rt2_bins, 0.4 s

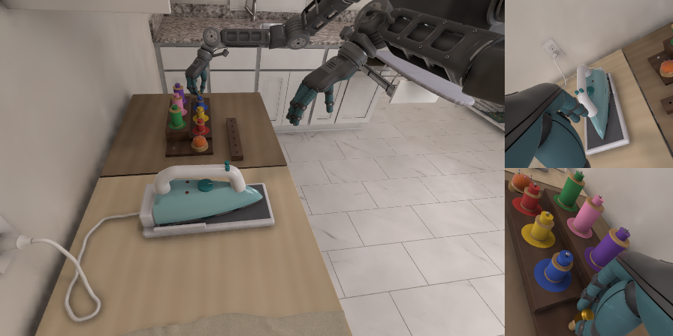R 533 -522 58, 0 0 -100, 91 42 0, 11, tips 15 32 124, 24 58 125, 6 59 125, -10 41 60. L 395 60 255, 0 0 -100, -100 0 0, 96, tips 15 12 123, 21 -106 124, 4 -106 125, -13 -107 122. Base. Camera 778 494 567, -34 -65 -68, -91 42 6

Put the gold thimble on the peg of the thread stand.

0 128 128 128 128 128 128 234 128 127 127 128 129 129 128 128 128 128 128 130 128 128 128 128 128 128 0 128 128 128 128 128 128 128 128 128 128 128 128 128 128 128
